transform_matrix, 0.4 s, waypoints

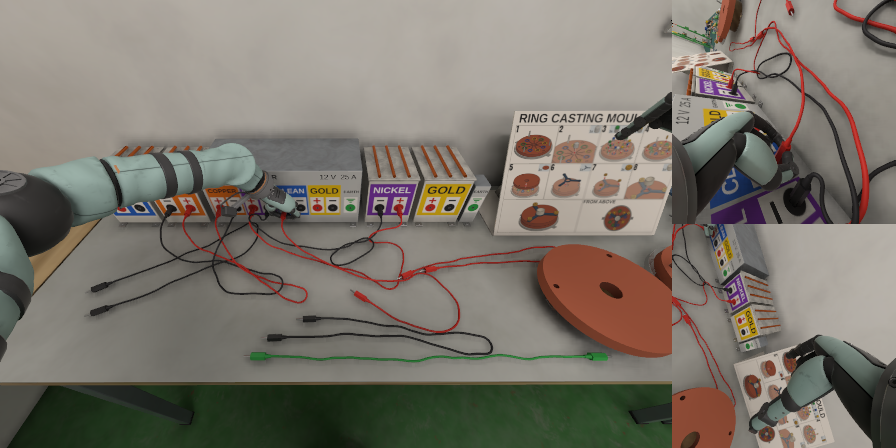R 471 -410 343, 11 -27 -96, 93 36 0, 61, tips 13 -11 103, 13 89 104, 5 37 63. L 661 136 46, 36 19 -91, 3 98 21, 1, tips 16 -32 90, 15 -51 91, 6 -38 53. Base. Head 0 34. Camera 184 -1 508, 70 0 -72, 0 -100 0
right matrix: -0.348 0.932 0.106 0.471 0.891 0.363 -0.273 -0.410 -0.293 0.000 -0.956 0.343; gripper: 0.061; thumb: 0.013 -0.011 0.103; index: 0.013 0.089 0.104; middle: 0.005 0.037 0.063
left matrix: -0.931 0.025 0.364 0.661 0.100 0.977 0.188 0.136 -0.351 0.211 -0.912 0.046; gripper: 0.001; thumb: 0.016 -0.032 0.090; index: 0.015 -0.051 0.091; middle: 0.006 -0.038 0.053
base: 0.000 0.000 0.000
head: 0.000 0.600

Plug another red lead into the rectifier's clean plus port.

right matrix: -0.348 0.932 0.105 0.471 0.891 0.363 -0.273 -0.410 -0.292 -0.001 -0.956 0.343; gripper: 0.060; thumb: 0.013 -0.010 0.103; middle: 0.005 0.036 0.063
left matrix: -0.931 0.023 0.365 0.664 0.098 0.977 0.188 0.136 -0.353 0.211 -0.912 0.046; gripper: 0.000; thumb: 0.016 -0.040 0.085; index: 0.017 -0.043 0.086
